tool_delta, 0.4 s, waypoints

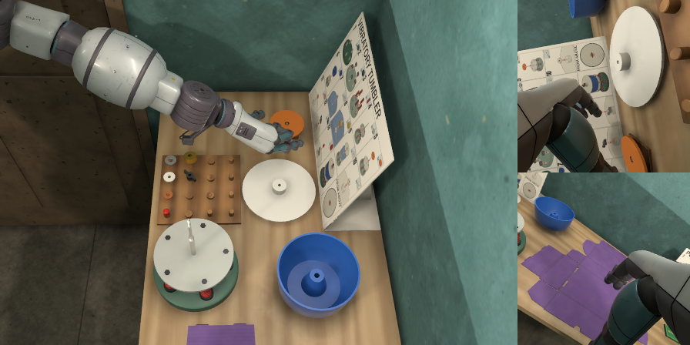R -202 891 94, 0 100 -1, 100 0 8, 119, tips 21 -14 152, 30 130 154, 6 130 154. L 84 1017 804, 51 56 65, -76 -6 65, 70, tips 21 3 154, 22 -120 155, 9 -54 93. Base. Camera 1098, 3 83 55, 100 -3 0

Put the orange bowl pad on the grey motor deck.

R500500500t500500500i500500500m500500500 L498519570508500497500t500500500i500500500m500500500 B500500500
